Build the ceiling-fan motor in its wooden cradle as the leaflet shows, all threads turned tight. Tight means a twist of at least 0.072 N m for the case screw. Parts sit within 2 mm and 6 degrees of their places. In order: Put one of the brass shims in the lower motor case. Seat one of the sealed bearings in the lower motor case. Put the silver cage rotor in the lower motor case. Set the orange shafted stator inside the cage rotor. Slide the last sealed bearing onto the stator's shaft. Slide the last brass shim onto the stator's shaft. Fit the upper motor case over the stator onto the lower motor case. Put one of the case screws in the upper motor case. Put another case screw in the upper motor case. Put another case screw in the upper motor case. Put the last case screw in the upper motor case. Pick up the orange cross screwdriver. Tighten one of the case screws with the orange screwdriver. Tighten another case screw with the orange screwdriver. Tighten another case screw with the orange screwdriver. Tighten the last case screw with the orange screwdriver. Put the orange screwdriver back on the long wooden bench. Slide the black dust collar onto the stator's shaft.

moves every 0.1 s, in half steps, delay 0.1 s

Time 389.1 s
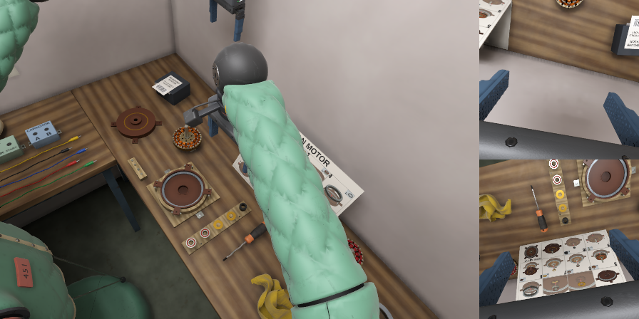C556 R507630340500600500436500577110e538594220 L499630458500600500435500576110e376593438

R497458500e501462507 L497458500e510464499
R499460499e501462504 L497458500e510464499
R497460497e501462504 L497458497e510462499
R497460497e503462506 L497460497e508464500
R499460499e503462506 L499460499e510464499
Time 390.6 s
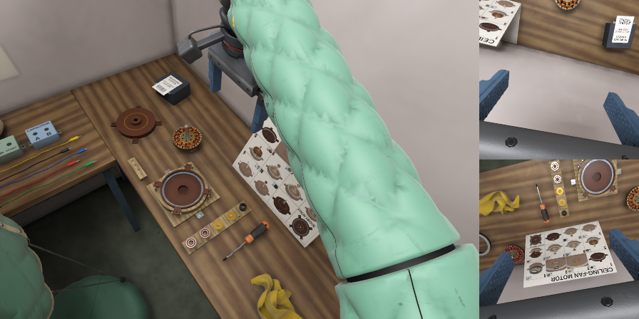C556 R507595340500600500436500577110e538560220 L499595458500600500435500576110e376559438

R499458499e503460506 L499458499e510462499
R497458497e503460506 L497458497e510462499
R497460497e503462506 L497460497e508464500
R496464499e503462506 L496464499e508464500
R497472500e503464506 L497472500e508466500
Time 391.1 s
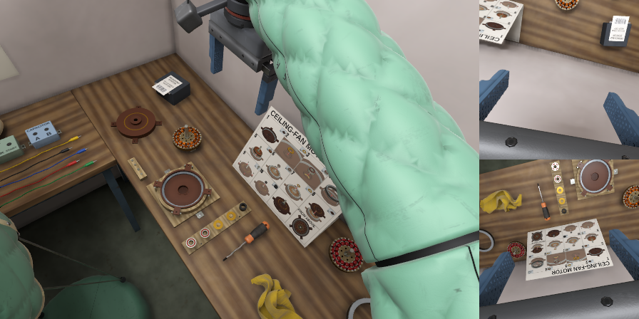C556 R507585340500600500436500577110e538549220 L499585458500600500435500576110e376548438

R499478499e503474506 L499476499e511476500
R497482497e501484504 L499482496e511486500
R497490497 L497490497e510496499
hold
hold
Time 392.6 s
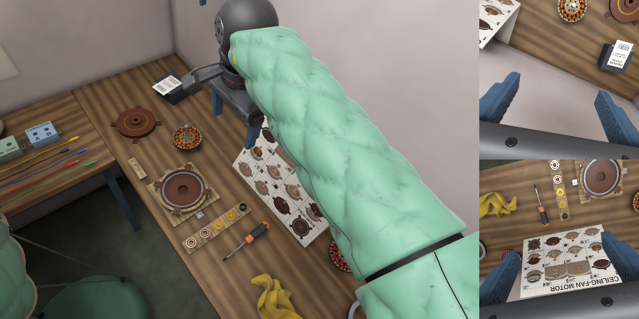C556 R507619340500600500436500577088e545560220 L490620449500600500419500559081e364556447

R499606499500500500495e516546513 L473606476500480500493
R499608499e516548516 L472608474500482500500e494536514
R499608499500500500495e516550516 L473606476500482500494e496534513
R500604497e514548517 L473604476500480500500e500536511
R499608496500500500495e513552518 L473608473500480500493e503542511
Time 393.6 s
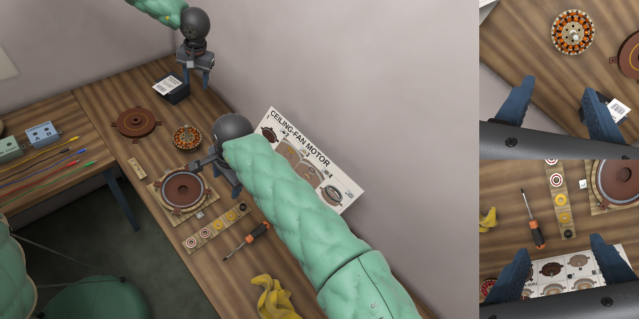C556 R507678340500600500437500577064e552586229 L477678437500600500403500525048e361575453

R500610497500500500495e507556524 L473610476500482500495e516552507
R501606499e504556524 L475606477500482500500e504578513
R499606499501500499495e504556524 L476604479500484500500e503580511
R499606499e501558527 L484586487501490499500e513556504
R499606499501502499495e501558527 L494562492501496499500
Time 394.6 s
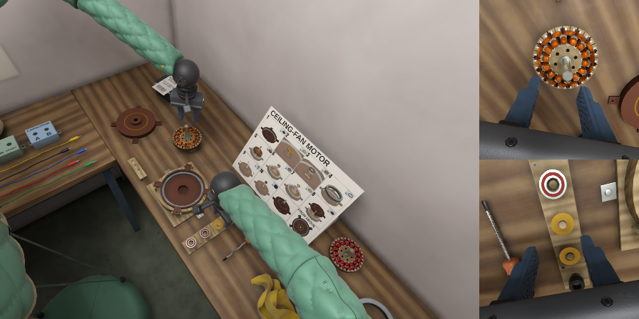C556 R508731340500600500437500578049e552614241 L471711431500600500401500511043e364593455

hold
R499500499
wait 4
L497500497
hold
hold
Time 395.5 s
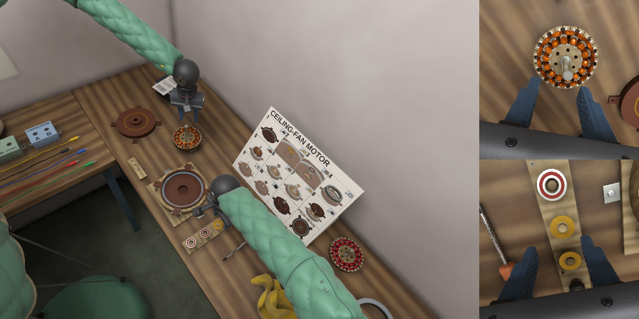C556 R508733340501600500437500578049e552615241 L471711431500600500401500511043e364593455

hold
R490506499
R482514499500498503500
R484530499
R494544500500500500500
R499548499e496526518
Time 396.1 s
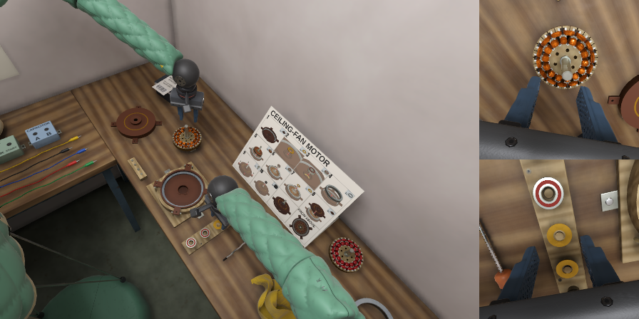C556 R505739340499600500437500578049e551619243 L471711431500600500401500511043e364593455

R497538497e496520518
R499520499
hold
hold
hold
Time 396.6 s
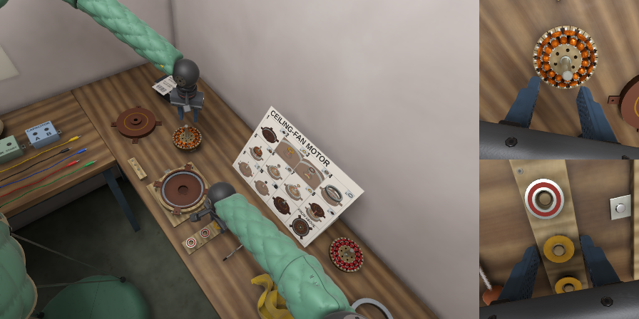C556 R505744340500600500437500577049e551622244 L471711431500600500401500511043e364593455

hold
hold
hold
R497500497
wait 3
R500500497500500500478
hold
hold
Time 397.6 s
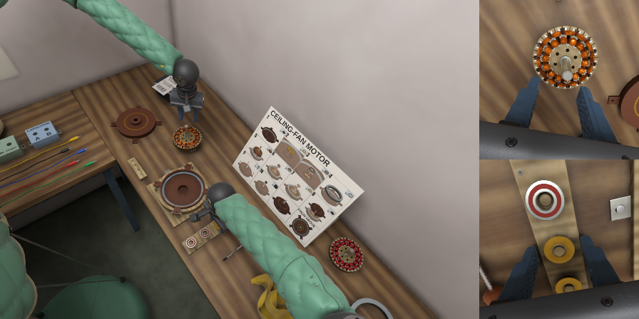C556 R505744340500600500437500578049e551622244 L471711431500600500401500511043e364593455

hold
hold
hold
R499490499500500500493
R499472499500500500504
R492450506
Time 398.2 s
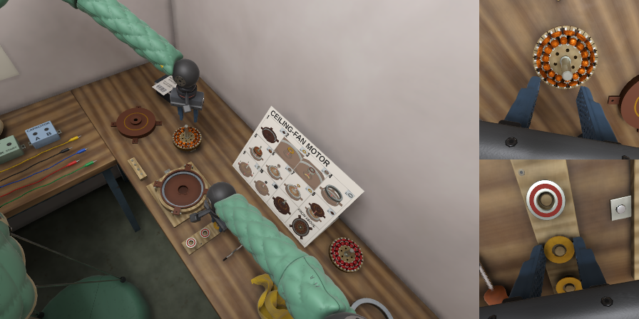C556 R505742340499600500437500578033e551620243 L471711431500600500401500511043e364593455

R479436518
R459444535
R440466554e490492572
R428484563e484504589
R425492566e480514590
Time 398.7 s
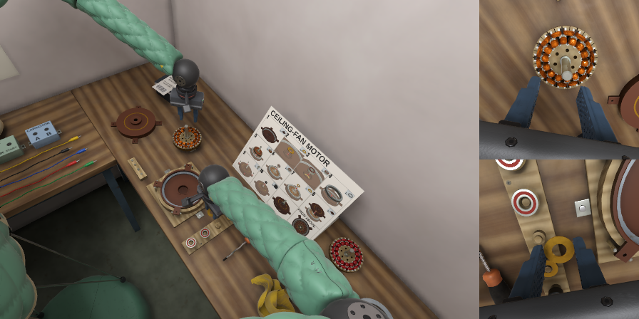C556 R495730350500600500437500577033e550616256 L471710431500600500401500511043e364593455

R425492566e477516588
R425492566e472512593
R431498561
R435512556
R453528541
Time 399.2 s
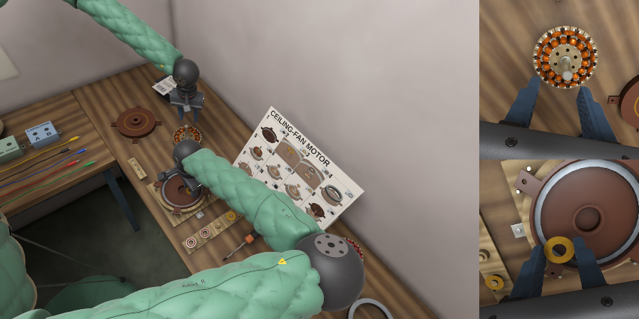C556 R474729369500600499437500578033e543620279 L471711431500600500401500511043e364593455

R475540520
R494534503501502499500
hold
hold
R499500499
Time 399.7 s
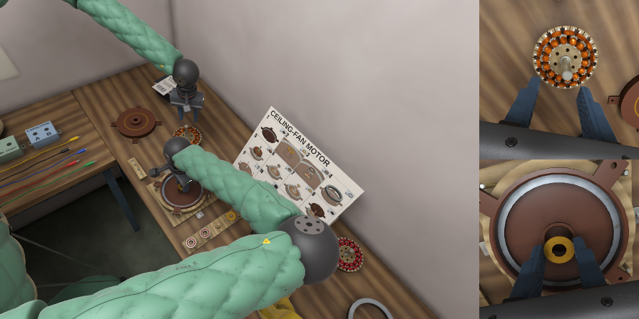C556 R471735372500600500437500578033e540625284 L471711431500600500401500511043e364593455

hold
R500510497 L500500497
R500524497
R499532496
R500528497
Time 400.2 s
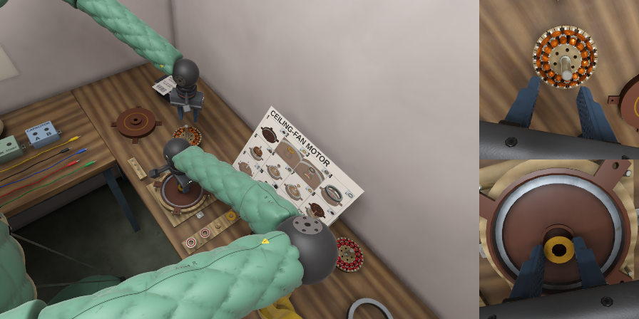C556 R470739372500600500437500578033e539628284 L471711431500600500401500511043e364593455

R500518497
hold
hold
R500500497500500500500
hold
hold
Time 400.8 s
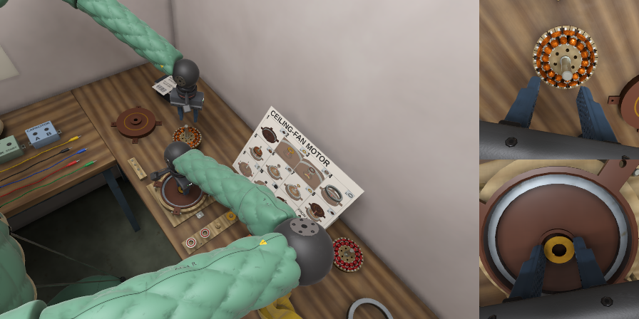C556 R470741372500600500437500578033e539629284 L471711431500600500401500511043e364593455

hold
R500500497500500500510
R500500497500500500509
hold
hold
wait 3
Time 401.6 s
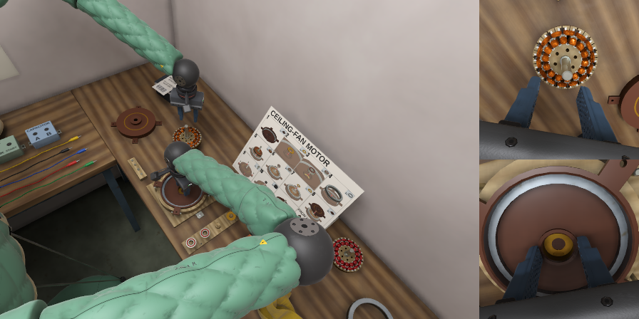C556 R471741372500600500437500578042e539629284 L471711431500600500401500511043e364593455

R500486497
R499466496
R504444484
R516430470500500500503
R531446446
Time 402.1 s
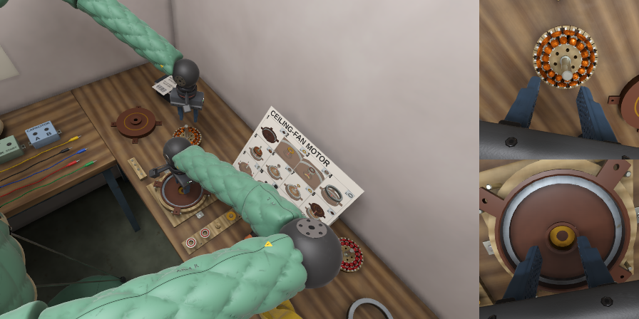C556 R472730369500600500437500578042e542621280 L471711431500600500401500511043e364593455

R545478421500498500505
R554496407e531482407
R554500407e528480404
R553502405e524484400
R554502404500500500503e520486395
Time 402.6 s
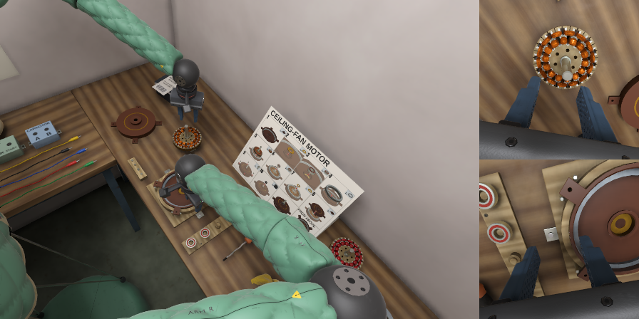C556 R486727346500600500437500577047e550615254 L471711431500600500401500511043e364593455

R548512415
R538526431
R523544458
R509558483
R499556499
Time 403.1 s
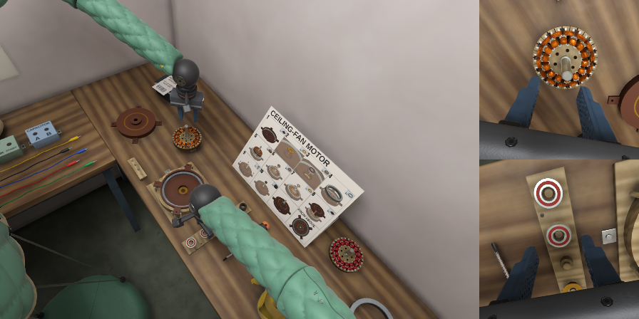C556 R494737331500600500437500577050e552619238 L471711431500600500401500511043e364593455

R499546501
R499528499e497512514
hold
R499502499
hold
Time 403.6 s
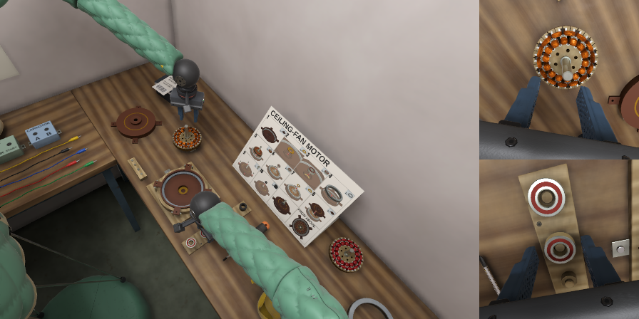C556 R494742331500600500437500577050e551622240 L471711431500600500401500511043e364593455

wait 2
R499500499500500500460
R499500499500500500460
R499500499500500500460
R499500499500500500460
hold
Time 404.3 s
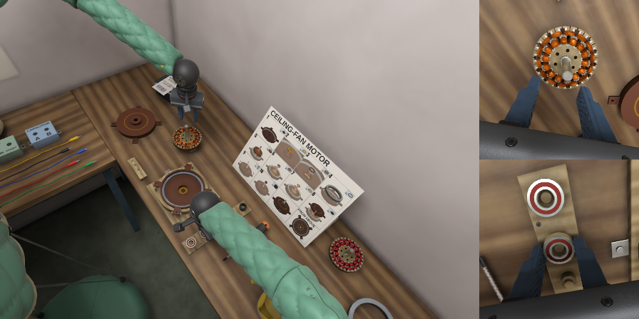C556 R494742331500600500437500577034e551622241 L471711431500600500401500511043e364593455

hold
R499492499
R499474499
R496456504
R487442521
R472444542
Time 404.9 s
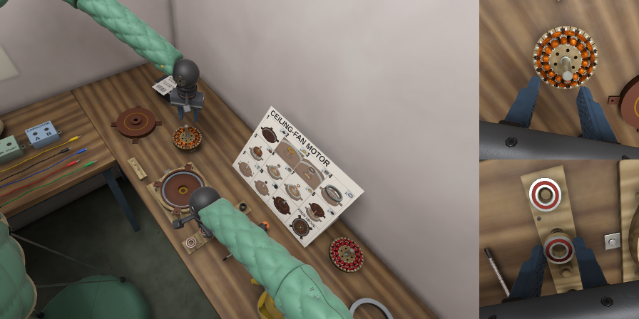C556 R493733334500600500437500577034e552618241 L471710431500600500401500511043e364593455

R459462566
R450482581e486500596
R447488586e480502605
R450490583
R449490582
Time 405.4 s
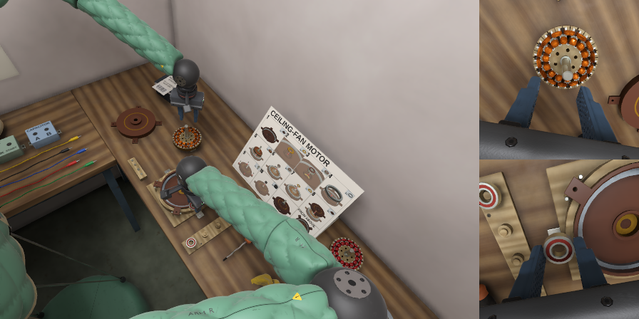C556 R481727355500600500437500577034e548617264 L471711431500600500401500511043e364593455

R450494581
R455506573500502500500
R465522555
R479538530
R493536510
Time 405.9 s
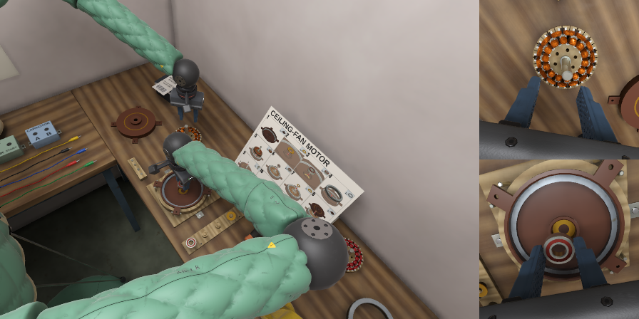C556 R470731372500600499437501578034e541623283 L471711431500600500401500511043e364593455

R501520499
hold
hold
hold
R500514497
R500528497
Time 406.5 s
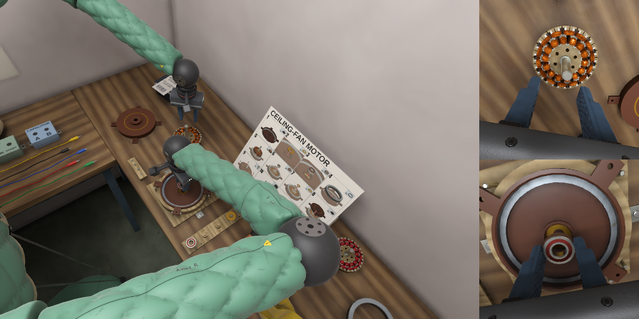C556 R471734372500600500437500578034e540625283 L471711431500600500401500511043e364593455

R500530497e493514510
R500524497
R499520499
R500516497
R500510497
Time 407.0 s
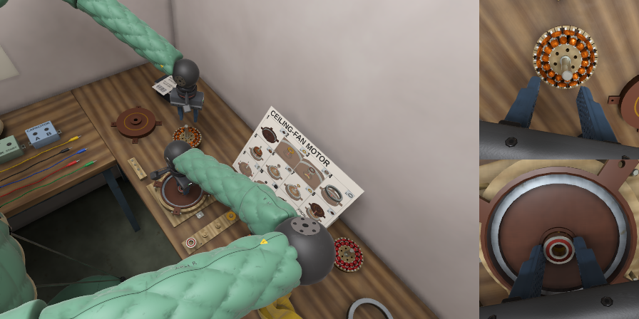C556 R471740372500600500437500578034e539628284 L471711431500600500401500511043e364593455

hold
hold
R500500497
hold
hold
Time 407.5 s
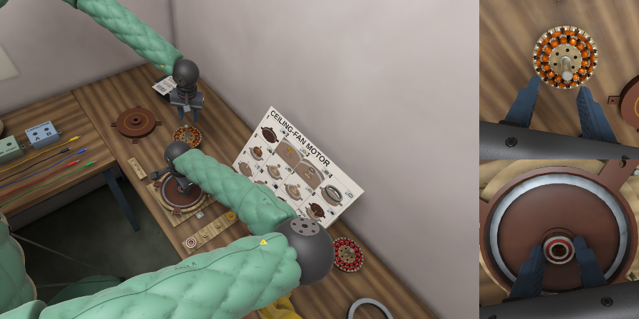C556 R471740372500600500437500578034e539628284 L471711431500600500401500511043e364593455

hold
R500500497500500500510
R499500499500500500509
hold
R500500497
R500498497
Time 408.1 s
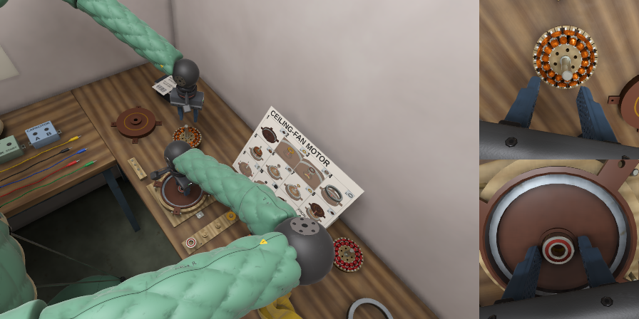C556 R471740372500600500437500578043e539628284 L471711431500600500401500511043e364593455

R499488496
R499482496501500499471
hold
hold
hold
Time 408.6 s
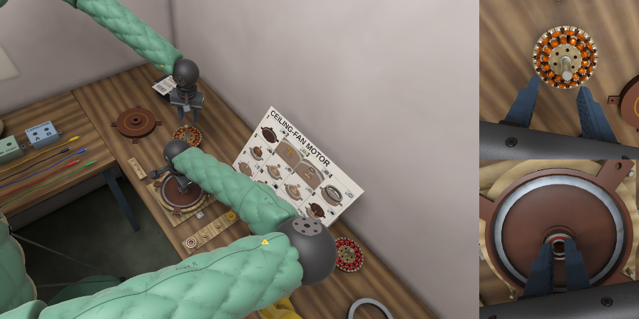C556 R470738372500600500437500578014e540627284 L471711431500600500401500511043e364593455

R500502497
R500510497
R500518497
R500522497
R500528497
R499532496
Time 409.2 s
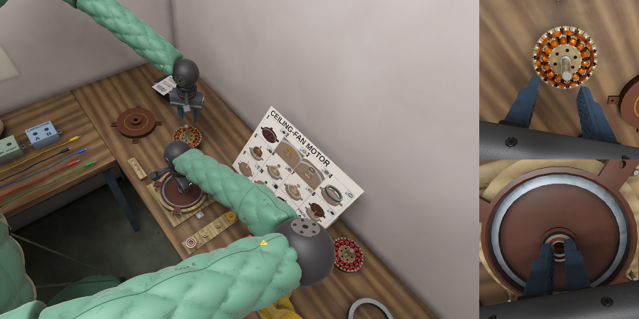C556 R471741372500600500437500578014e539629284 L471711431500600500401500511043e364593455

R497528497
hold
R500528497
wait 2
R499508496
R499482496
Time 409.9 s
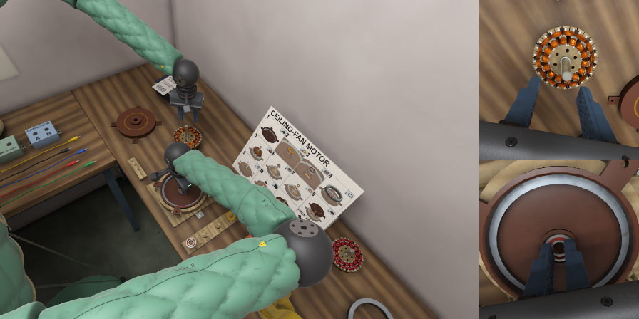C556 R471741372500600500437500578014e539629284 L471711431500600500401500511043e364594455

R499444496
R501412490
R510420465e521444468
R519444434
R526470415
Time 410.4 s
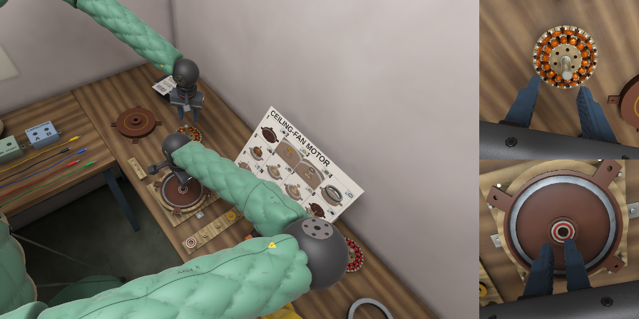C556 R472725367500600500437500578014e544617276 L470710431500600500401500511043e364593455

R531486404
R530494400
R528494401e523486407
R528494401e520482404
R530494402e516482402
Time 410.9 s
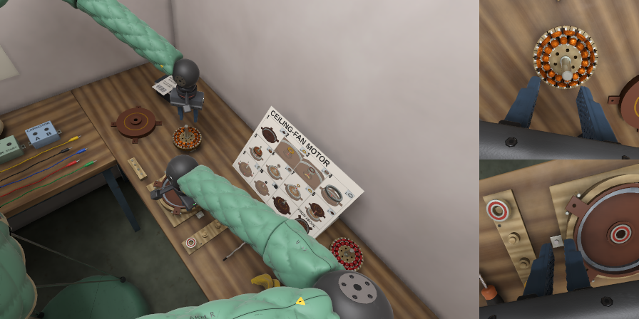C556 R480721341500600501437500578014e551613250 L471710431500600500401500511043e364593455

R531496398
R530496402
R530494400
R528492401
R528494401e492482387
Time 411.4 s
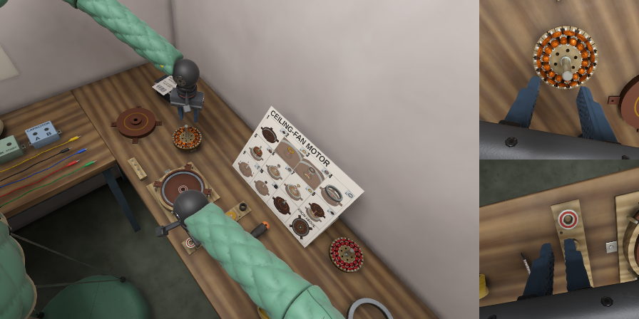C556 R488719315500600501437500578014e552609219 L471710431500600500401500511043e364593455

R527494405e483498381
R521496425e479520394
R516498448e482518425
R507500473
hold
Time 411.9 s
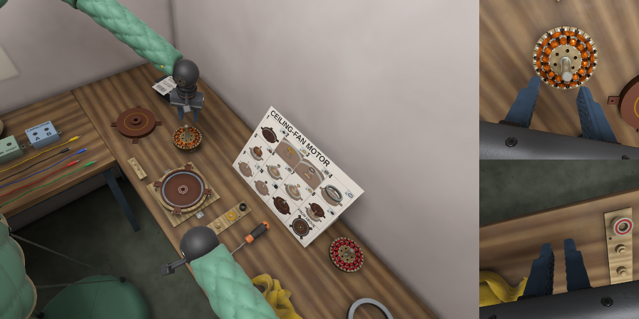C556 R494718295500600500437500578014e548611194 L471710431500600500401500511043e364593455

hold
hold
hold
R497500500 L494500500
R494500503500498500500 L490500504 B501499499
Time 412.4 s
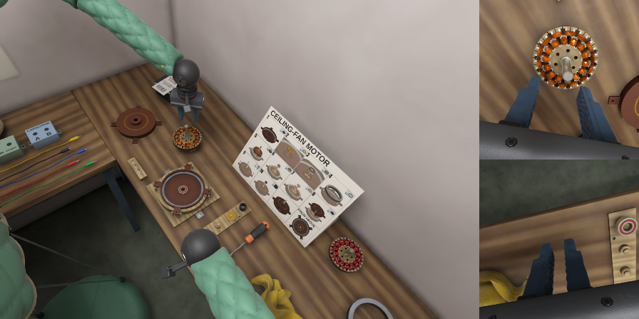C556 R494718295500600500437500578014e548611194 L471710431500600500401500511043e364593455

R491500508 L486500506500498500500 B501497497
R490502510 L483500508 B501496496
R489502511500498500500 L479500510500498500500 B502495495
R484500516 L473500513500498500500 B502494494
R482500518500496500500 L469502517500496500500 B503493493
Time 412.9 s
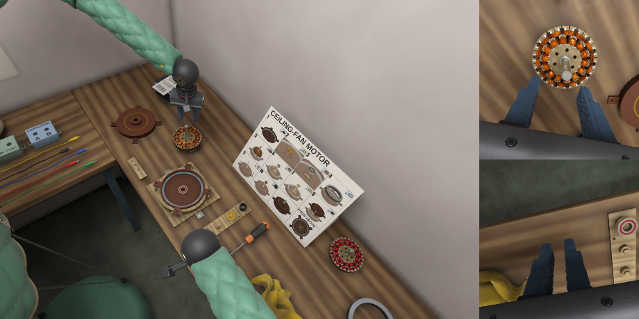C556 R494718295500600500437500578014e550611195 L471710431500600500401500511043e363593455

R479502521 L465500518 B503493492
R477502525500496500500 L459500521500496500500 B503491491
R476500527500496500500 L455500523500496500500e462498504 B504490490
R474498528500496500500e510500552 L453500524500496500500e463496503 B504490489
R472500531500496500500e511500557 L449500528500496500500 B504489488
